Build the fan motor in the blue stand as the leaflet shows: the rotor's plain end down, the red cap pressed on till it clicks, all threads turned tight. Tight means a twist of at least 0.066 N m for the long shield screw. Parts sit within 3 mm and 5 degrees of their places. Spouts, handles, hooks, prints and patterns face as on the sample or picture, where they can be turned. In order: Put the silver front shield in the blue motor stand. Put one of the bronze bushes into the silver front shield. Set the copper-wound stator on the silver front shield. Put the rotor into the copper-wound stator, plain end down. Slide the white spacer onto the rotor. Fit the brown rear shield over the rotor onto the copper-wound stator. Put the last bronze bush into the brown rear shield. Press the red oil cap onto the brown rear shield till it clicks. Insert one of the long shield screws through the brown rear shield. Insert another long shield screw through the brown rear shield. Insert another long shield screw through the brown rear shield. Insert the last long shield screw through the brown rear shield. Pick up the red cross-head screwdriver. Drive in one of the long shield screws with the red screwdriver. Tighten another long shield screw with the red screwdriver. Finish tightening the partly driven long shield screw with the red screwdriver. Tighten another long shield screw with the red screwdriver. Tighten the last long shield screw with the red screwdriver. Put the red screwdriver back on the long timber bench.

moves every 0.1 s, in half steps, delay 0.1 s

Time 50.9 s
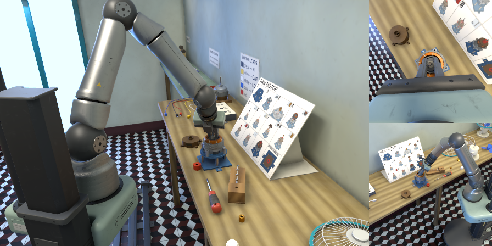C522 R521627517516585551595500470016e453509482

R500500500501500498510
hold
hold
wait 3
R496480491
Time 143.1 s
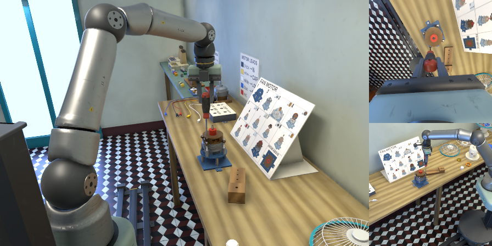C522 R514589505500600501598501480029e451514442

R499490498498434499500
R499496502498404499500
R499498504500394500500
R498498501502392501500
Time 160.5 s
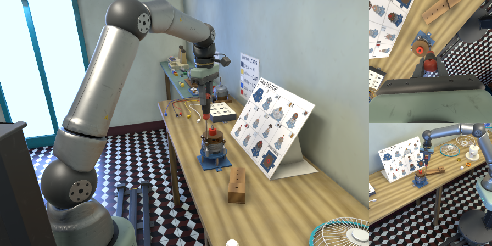C522 R514589503500600500439500420029e468512428

R498502501500536500500
R496502499500568500500
R496502501500582500500
R496502501500584500500
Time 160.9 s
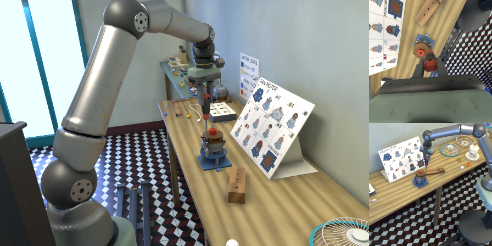C522 R514589503500600500412500453029e466511429

R496502501500586500500
R498502501500586500500
R497502503500586500500
R497502503500586500500
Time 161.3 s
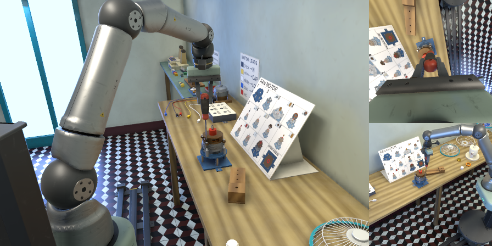C522 R513589503500600499401500517029e462511431

R499502504502586501500
R499502504502586501500
R499502504501586498500
R501502504501586498500
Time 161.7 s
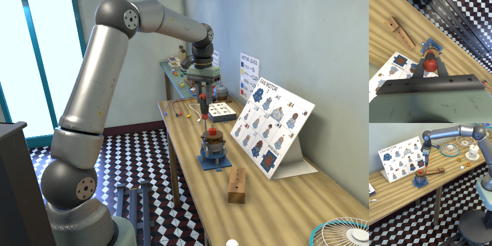C522 R512589504500600499432500574029e460511434

R503502505500586500500
R503504505501586498500
R501504502501586498500
R503504503501586498500
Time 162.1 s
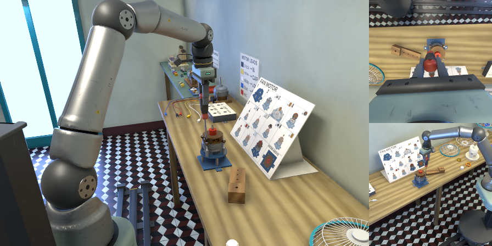C522 R512589505500600500491500600029e457512436

R505504503501586498500
R503504503499584498500
R504504501499584498500
R504504499501586498500
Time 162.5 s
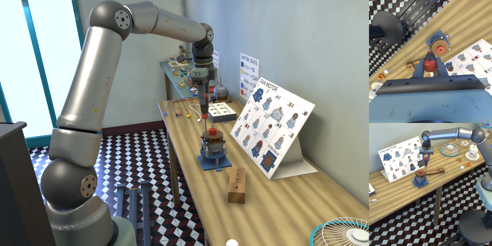C522 R513589505499600500553500585029e455513439

R504504499499586498500
R504504499498586499500
R504504499498586499500
R503502497498578499500
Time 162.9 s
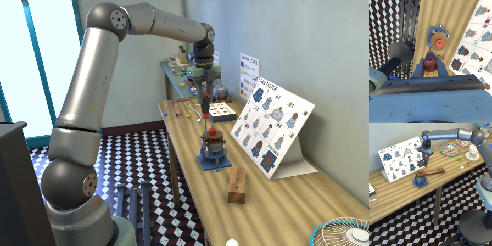C522 R514589505499600501594500534029e452513441

R501498498498534499500
R501492498498482499500
R499490498498434499500
R498494499498404499500
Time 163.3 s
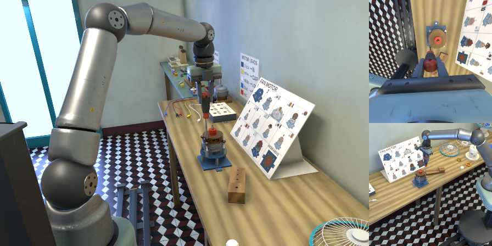C522 R514588505500600500591500540029e452513441

R498498501500394500500
R498498501502392501500
R498498499502390501500
R499498498500390500500
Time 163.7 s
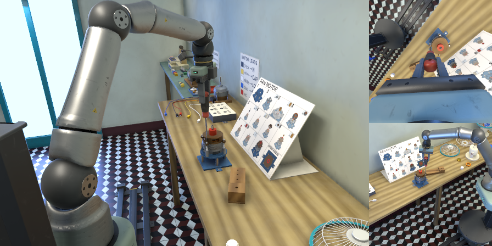C522 R513588505500600500533500595029e455512438

R499498498500390500500
R499498498500392500500
R499500498500392500500
R499500498500390500500
